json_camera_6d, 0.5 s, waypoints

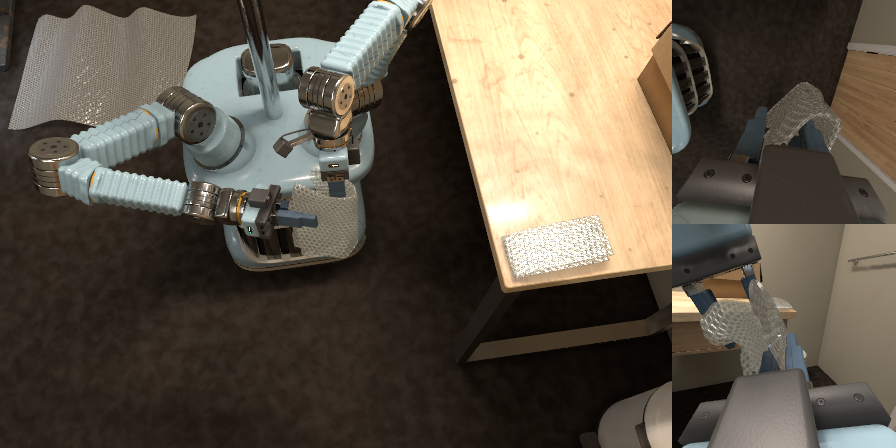R -45 -14 1152, 96 12 -24, -24 76 -60, 9. L 4 -57 1161, 9 71 70, 3 70 -71, 42. Camera 1930, -4 -40 -91
{"right": {"position": [-0.045, -0.014, 1.152], "rotation": [-0.112, -0.635, -0.764, -0.245, 0.763, -0.598], "gripper": 0.009}, "left": {"position": [0.004, -0.057, 1.161], "rotation": [0.996, -0.082, -0.042, 0.027, 0.701, -0.713], "gripper": 0.042}}

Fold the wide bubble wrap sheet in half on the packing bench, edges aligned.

{"right": {"position": [-0.044, -0.014, 1.152], "rotation": [-0.111, -0.635, -0.764, -0.245, 0.763, -0.598], "gripper": 0.005}, "left": {"position": [-0.003, -0.115, 1.108], "rotation": [0.991, 0.010, -0.131, -0.100, 0.705, -0.702], "gripper": 0.053}}
